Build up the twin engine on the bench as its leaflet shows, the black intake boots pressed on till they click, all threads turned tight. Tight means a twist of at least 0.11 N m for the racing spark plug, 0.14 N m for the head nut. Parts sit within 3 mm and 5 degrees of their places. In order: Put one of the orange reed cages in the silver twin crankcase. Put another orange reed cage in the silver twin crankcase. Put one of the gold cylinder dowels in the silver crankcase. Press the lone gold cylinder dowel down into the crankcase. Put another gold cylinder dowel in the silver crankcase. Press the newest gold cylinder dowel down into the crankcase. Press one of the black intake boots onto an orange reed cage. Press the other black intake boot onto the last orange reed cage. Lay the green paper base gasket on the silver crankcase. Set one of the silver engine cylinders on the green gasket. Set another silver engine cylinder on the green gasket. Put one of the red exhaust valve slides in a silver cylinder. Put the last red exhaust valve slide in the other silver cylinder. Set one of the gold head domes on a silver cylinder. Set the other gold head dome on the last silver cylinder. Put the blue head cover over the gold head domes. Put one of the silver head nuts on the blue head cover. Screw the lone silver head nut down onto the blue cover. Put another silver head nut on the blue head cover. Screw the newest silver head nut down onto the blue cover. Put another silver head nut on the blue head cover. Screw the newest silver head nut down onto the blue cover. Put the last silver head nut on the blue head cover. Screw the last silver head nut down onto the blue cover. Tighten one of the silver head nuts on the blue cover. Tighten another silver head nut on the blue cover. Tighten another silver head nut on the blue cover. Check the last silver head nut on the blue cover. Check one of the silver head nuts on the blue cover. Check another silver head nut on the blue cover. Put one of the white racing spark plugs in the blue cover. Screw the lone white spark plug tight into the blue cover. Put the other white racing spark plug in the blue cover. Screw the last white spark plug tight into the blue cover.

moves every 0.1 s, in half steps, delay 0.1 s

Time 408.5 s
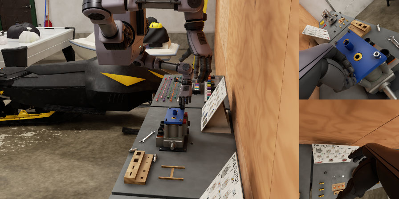C519 R534574541465589529561546435096t515488623i526605624m505606625r484606622l460602603e455516537 L545689750500600499526501596009t516467624i522441625m505443623r488458556l473461552e479617785

Lt499500500m500499500
hold
Li500498500
hold
L498502500
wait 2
L500502500502494500500
L500502500502458500500
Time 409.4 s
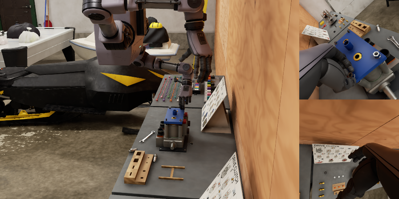C519 R534574541465589530561546435096t515488623i526605624m505606625r484606622l460602603e455516537 L545689750500600499526501597011t515467624i522440624m505442623r488458556l473461552e479617784

L500502502500418500500i500499501
L498502502500400500500
L500502500500394498500m500501500
L502502500500398498500
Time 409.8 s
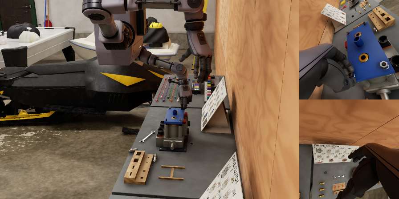C519 R534574541465589530561546435096t515488623i526605624m505606625r484606622l460602603e455516537 L544689750499600501478499597011t515467624i522440624m505441624r488458556l473461552e471607792

L502502500500400498500t501499500
L500502498500398496500i500498501
L498502498500398496500t501498500
L500502500502396498500
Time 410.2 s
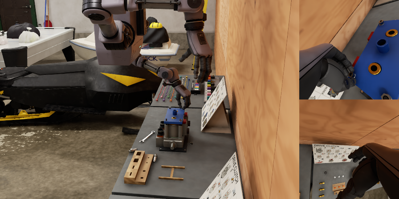C519 R534574541465589530561546435096t515488623i526605624m505606625r484606622l460602603e455516537 L545689750499600500418499558011t515467624i522440625m505442624r488458556l473461552e455609787

L500502500502396500500
L500504498502396500500
L500502498502392498500t500501501i500502500m500498502r500502507l500501506
L502502498502392498500t501502501i499505500m500501502r500502510l500501508
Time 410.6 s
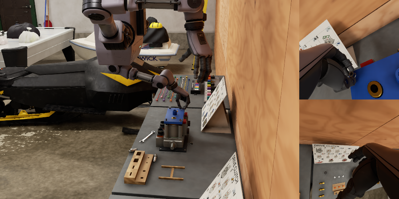C519 R534574541465589530561546435096t515488623i526605624m505606625r484606622l460602603e455516537 L544689751499600500401499486010t514466624i522438626m505442623r488458556l473461552e442624761

L502502498502398500500i499506499m500502501
L502502498502426500500i500502499m500505500
L498504498502462500500m500505500
L496504500502520500500m500505500
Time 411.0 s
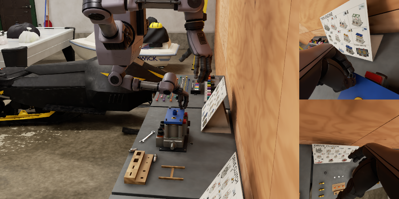C519 R534574541465589529561546435096t515488623i526605624m505606625r484606622l460602603e455516537 L545689750500600500434500425009t514468625i521442625m505445625r489460566l473462560e447636735

L500504500500572500500t501497500i500501500m500500499
L498504502500600500500t501492498i500504499m500502498r500500499l500500499
L498504500500608500500t499490497i500505499m500502498r500500498l500500498
L498504502500612500500t499497499i500502499m500501500r500500499l500500499
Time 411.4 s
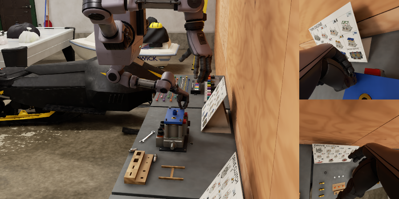C519 R534574541465589530561546435096t515488623i526605624m505606625r484606622l460602603e455516537 L545689750500600500410500457006t517466624i521441625m505447625r489460566l473462560e442630748

L500502502500608500500t499503501i500499500m500500501r500500501l500500501
L500502502500578498500t498504501i500499500m500499501
L500502500498540498500i500499500
L498504498498516500500t498503500i500499500m500498500
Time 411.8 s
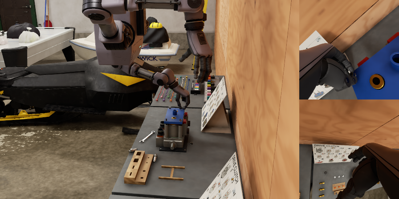C519 R534574541465589530561546435096t515488623i526605624m505606625r484606622l460602603e455516537 L545689750500600501404500527008t518466625i522440625m505447625r489460565l473462559e446616775

Lt498505500i500497500m500497500
Lt498506500m500496500
Lt498506500i500499500
Lt498506501
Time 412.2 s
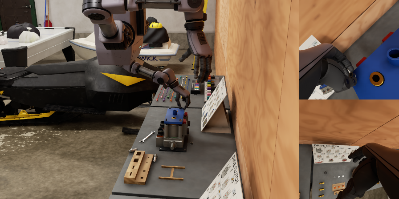C519 R534574541465589530561546435096t515488623i526605624m505606625r484606622l460602603e455516537 L545689750500600500406500534012t517468624i522438625m505443625r489459566l473462560e448615778

L498500500t498502501i500501500m500501500
L500482500500498500500t499496501i500504500m500505500
L500460500502494500500i500505500
L502450500502488500500t500493500i499505500m500500499
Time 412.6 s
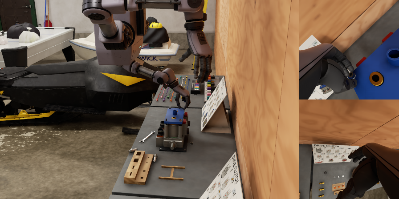C519 R534574541465589530561546435096t515488623i526605624m505606625r484606622l460602603e455516537 L545688750500600500406500533014t515470625i522439625m505443626r489459566l473462560e448614779

L500456500502482502500t500493500i499506500m500497500
L500474500502486502500t500494500i499505500
L500490500t500494500i499506500
Lt500497499i500502499m500502500
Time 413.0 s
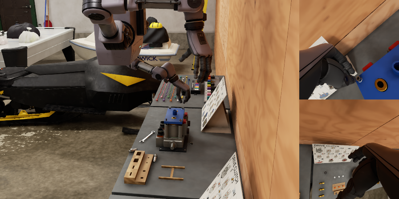C519 R534574541465589530561546435096t515488623i526605624m505606625r484606622l460602603e455516537 L545679750499600502403499524002t515462625i521446626m505443625r489459566l473462560e448609784

Lt501492497i500505498m500505498r500500499l500500499
Lt500492497m500507498r500500497l500500497
Lt507492498i500497501m500502500
Lt529480491i503464503m500478507r500502510l500501502
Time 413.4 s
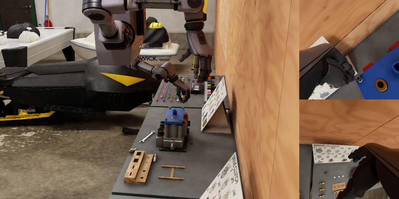C519 R534574541465589530561546435096t515488623i526605624m505606625r484606622l460602603e455516537 L545679750499600502403499524000t515458624i521448625m505447624r489459565l473462559e448609784

Lt543467479i507431490m500444505r500487542l500498522
Lt539459467i508423474m500414486r496441555l494468545
Lt516459461m500424472r491398523l485424531
Lt498469470i503477482m500454473r492410493l483419505
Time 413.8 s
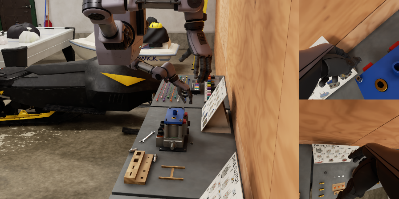C519 R534574541465589530561546435096t515488623i526605624m505606625r484606622l460602603e455516537 L545679750499600502403499524024t559428605i527384619m505394630r488447606l473460582e448609783

Lt496485484i501492493m500488491r496459486l490454490
Lt496496497i500503504m500503503r499492494l498489492
Lt498511507i496531522m500533519r502518511l501502501
Lt491525512i493564528m500581509r506562513l506530511
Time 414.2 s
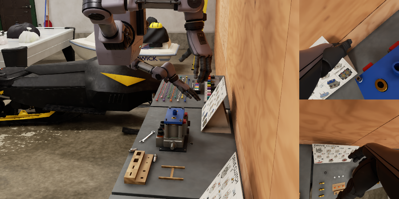C519 R534574541465589530561546435096t515488623i526605624m505606625r484606622l460602603e455516537 L545679750499600502403499524028t560399576i530360602m505352608r481363605l457386593e448609784

Lt479538510i492576518m500594475r508592482l514567497
Lt467545499i494561503m500569450r506576456l514571469
Lt472534493r502536453l508544457
Lt483520493
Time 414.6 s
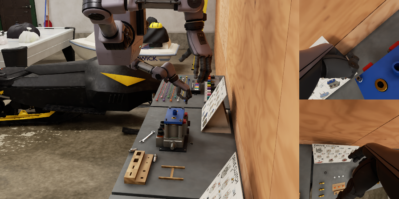C519 R534574541465589530561546435096t515488623i526605624m505606625r484606622l460602603e455516537 L545679750499600502403499524000t539435588i522438628m505451593r489454594l471450591e448609783

Lt493506497i500504499m500501495r500501492
Lt497502498r500500495l500500497 B500499500
Lr500499496 B500492500
B500479501
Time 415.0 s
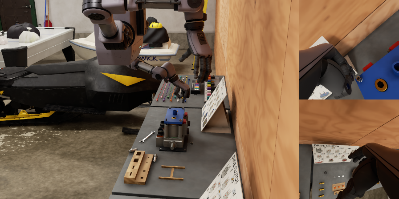C519 R534574541465589530561546435096t515488623i526605624m505606625r484606622l460602603e455516536 L545679750499600502403499524000t522455581i520452625m505457574r489461568l473462560e448609782

B500463501
B499452501
B499450501
B500454501
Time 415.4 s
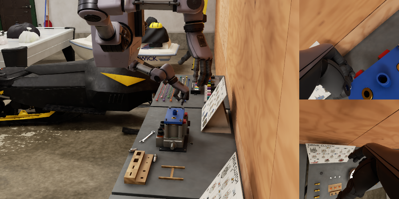C519 R532574528465589529561546435096t515488623i526605624m505606625r484606622l460602603e453516524 L542679737499600502403499523000t521456581i520453625m505457574r489460566l473462560e446609770

B500467501
B500484500
hold
hold
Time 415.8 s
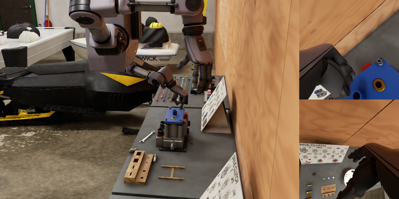C519 R529573513465589529561546435096t515488623i526605624m505606625r484606622l460602603e451516509 L539679722499600502403499523000t521456581i520453625m505457574r489460566l473462560e443609755

hold
hold
hold
L508506497502490500500
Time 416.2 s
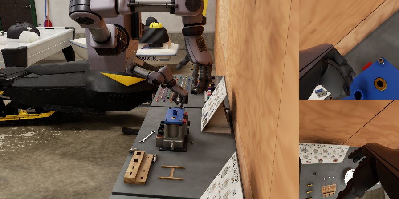C519 R530574514465589529561546435096t515488623i526605624m505606625r484606622l460602603e451516510 L540679723499600502403499523000t521456581i520453625m505457574r489460566l473462560e443609756

L518514495502478502500
L527522486504466504500
L537528485508456505500
L544534479511446509500
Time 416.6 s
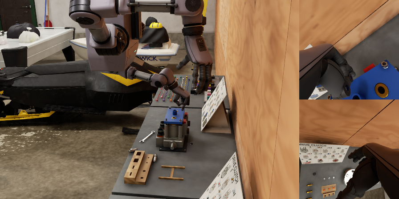C519 R530574514465589529561546435096t515488623i526605624m505606625r484606622l460602603e451516509 L543682722497600503400497509000t521456581i520453625m505457574r489460566l473462560e442620744

L551540480511440513500
L553546480511436517500
L551552480512436519500
L547564480510436521500
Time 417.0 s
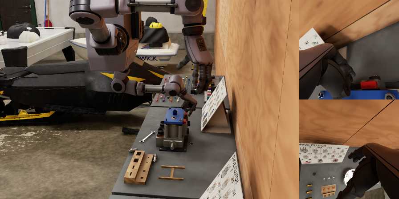C519 R530574514465589529561546435096t515488623i526605624m505606625r484606622l460602603e451516509 L552690718486599507406489467000t521456581i520453625m505457574r489460566l473462560e455639712

L541576485506440522500
L529592492504444522500
L516598499503454518500
L506590502501464514500
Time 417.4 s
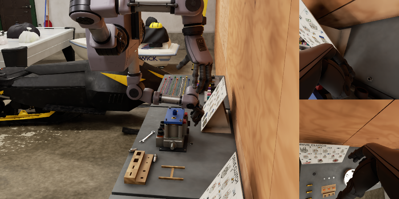C519 R530574514465589529561546435096t515488623i526605624m505606625r484606622l460602603e451516509 L560706715468595501432478430000t521456581i520453625m505457574r489460566l473462560e477643697

L502570502501476510500
L500536502500488504500
L498512500
hold
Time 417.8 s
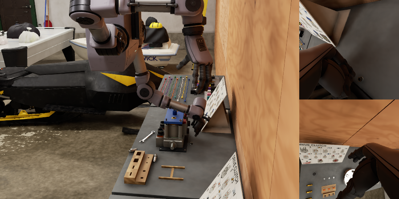C519 R530574514465589529561546435096t515488623i526605624m505606625r484606622l460602603e451516509 L561721715462592494449474418000t521456581i520453625m505457574r489460566l473462560e489642695

L500500500500500500500
hold
L500500500
hold
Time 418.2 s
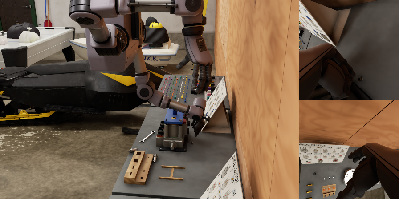C519 R530574514465589529561546435096t515488623i526605624m505606625r484606622l460602603e451516509 L560721715462592494449474418000t521456581i520453625m505457574r489460566l473462560e489642695

hold
L500500502
hold
L500500502
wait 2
L492512501
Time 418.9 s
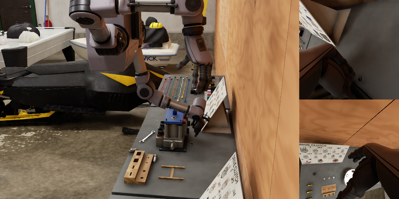C519 R530574514465589529561546435096t515488623i526605624m505606625r484606622l460602603e451516509 L560721715462592494449474418000t521456581i520453625m505457574r489460566l473462560e489642696

L482526503
L474534504
L476534504
L486530501500500500500
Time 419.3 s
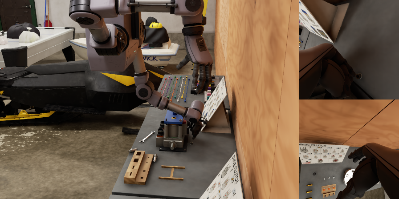C519 R530574514465589529561546435096t515488623i526605624m505606625r484606622l460602603e451516509 L557726716461592494449473418000t521456581i520453625m505457574r489460566l473462560e488642696

L494522500
L498514500
L502510500
L512506499
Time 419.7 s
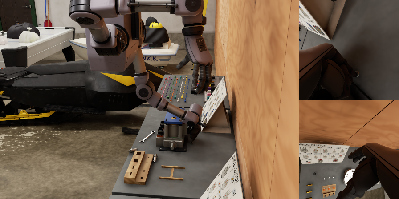C519 R530574514465589529561546435096t515488623i526605624m505606625r484606622l460602603e451516509 L555731716461592494449473418000t521456581i520453624m505457574r489460566l473462560e488642696

L522502496
L526502496
L528502494i500497501
L530502494
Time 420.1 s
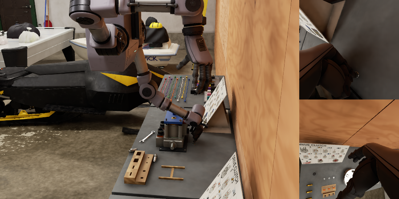C519 R530574514465589529561546435096t515488623i526605624m505606625r484606622l460602603e451516509 L559731715461592494449473418000t521456580i520456624m505457574r489460566l473462560e492641695

L528502494i500496501
L528500496
L528500496
L528500496
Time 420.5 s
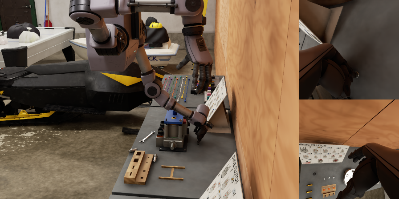C519 R530574514465589529561546435096t515488623i526605624m505606625r484606622l460602603e451516509 L566731714461592494449473418000t521456580i520455624m505457574r489460566l473462560e500639694

L526500494i500495502
L516500497
Li500495502
Li500495502
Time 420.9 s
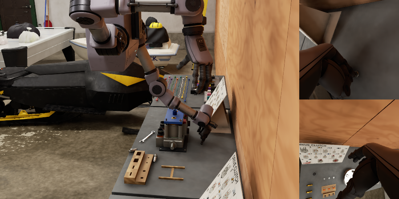C519 R530574514465589529561546435096t515488623i526605624m505606625r484606622l460602603e451516509 L570731714461592494449473418000t521456580i520454624m505457574r489460566l473462560e506637693

hold
hold
L498482500i500496501
L498462500i500495502
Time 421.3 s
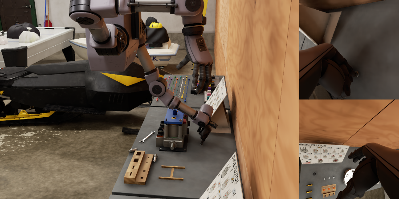C519 R530574514465589529561546435096t515488623i526605624m505606625r484606622l460602603e451516509 L570730714461592494449473418000t521456580i520452625m505457574r489460566l473462560e506637693

L500454500i500501500
L500458500i500503499
L500476500
L498492500
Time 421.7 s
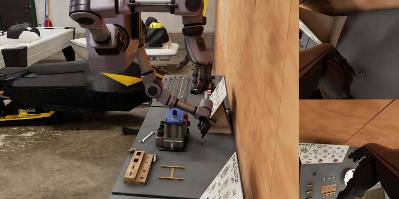C519 R530574514465589529561546435096t515488623i526605624m505606625r484606622l460602603e451516509 L570722713462592494449474418000t521456580i520452625m505457574r489460566l473462560e500639694

hold
L500500500i500501500
hold
Lt499500508i501492503m500500504
Lt498509529i502473505m500496522
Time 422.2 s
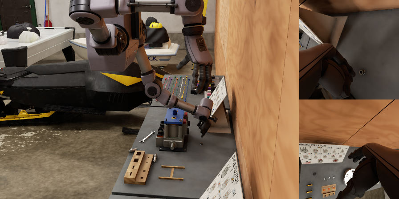C519 R530574514465589529561546435096t515488623i526605624m505606625r484606622l460602603e451516509 L570721713461592494449473418000t521456580i520453625m505457574r489460566l473462560e500639694

Lt495533542i504457503m500473543
Lt495551534i505451498m500448545
Lt496546515m500444527
Lt498528500i502480495m500464507
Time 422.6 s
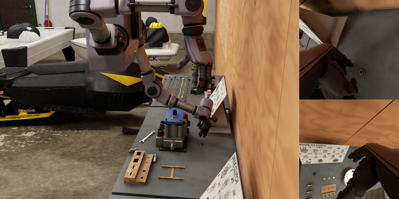C519 R530574514465589529561546435096t515488623i526605624m505606625r484606622l460602603e451516509 L570721713461592494449473418044t517483623i524414629m505434617r489460566l473462560e500639694

Lt500511498m500482500
Lt500505499
hold
hold
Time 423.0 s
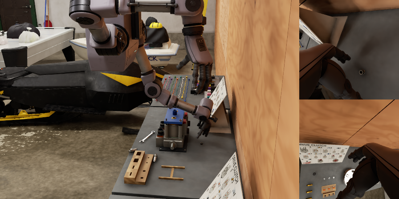C519 R530574514465589529561546435096t515488623i526605624m505606625r484606622l460602603e451516509 L570721714461592494449473418096t515512623i526398626m505394625r489460566l473462560e500639694

L500500500502496494500t500497501i500501500m500503500
L498500500503490486500t500494502i500504500m500506500
L496500498506484475500t500491501i499506499m500509499
L496500498510478467500t500489501i500505499m500510500
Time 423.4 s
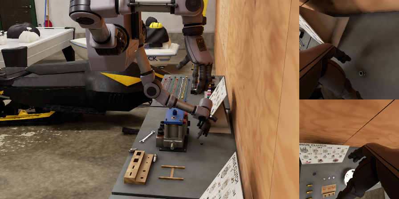C519 R530574514465589529561546435096t515488623i526605624m505606625r484606622l460602603e451516509 L570721714466594494451477416095t515510624i525403627m505396626r489460566l473462560e498640694

L496500496511476463500t500489500m500511500
L496502496509476465500t500490499i500504499m500511500
L498502496508480473500t500490499i499507499m500511500
L500500498507486481500t500490500i499510500m500511500
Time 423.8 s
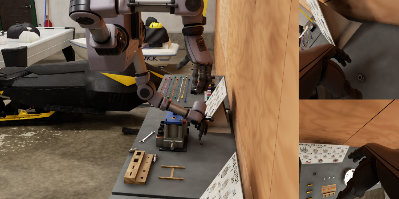C519 R530574514465589529561546435096t515488623i526605624m505606625r484606622l460602603e451516509 L570722713491600497462494408071t515496625i525409626m505410625r489460566l473462560e489642692

Lt500490500i499510500m500511500
Lt500489500i499511500m500511500
Lt500490500i499511500m500511500
Lt500491500i499511500m500511500
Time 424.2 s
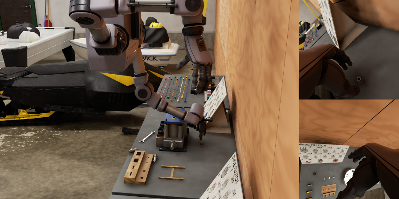C519 R530574514465589529561546435096t515488623i526605624m505606625r484606622l460602603e451516509 L570722713499600500468500405046t515484624i523421626m505424625r489460566l473462560e487642691

Lt500491500i499505500m500505500
Lt500497500i499505500m500504500
Lt500497500i500504500
Li500503499l500500499
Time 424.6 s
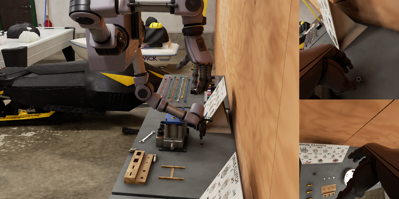C519 R530574514465589529561546435096t515488623i526605624m505606625r484606622l460602603e451516509 L570722713499600500467500405027t515474624i522431626m505433625r489460566l473462560e487642691

L500504500t500493499i500504499m500504499r500500498l500500498
L500518502500504498500t499500500i500501500m500501500r500501500l500501500
L500532504500506498500t500496499i500503500m500502499r500500499l500501500
L500536504500506500500t500502500i500499500m500498500r500500501l500500501
